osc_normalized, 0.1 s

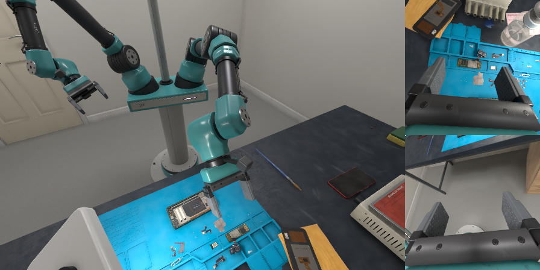R 428 -299 979, 67 55 -51, 49 -83 -26, 94. L 930 107 902, 70 16 -69, 23 -97 0, 86. Camera 1162 -7 1333, -76 15 -64, 22 97 -4

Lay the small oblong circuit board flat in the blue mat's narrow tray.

[0.000, 0.000, 0.000, 0.000, 0.000, 0.000, -1.00, -0.030, -0.009, 0.025, 0.000, 0.000, 0.000, -0.84]
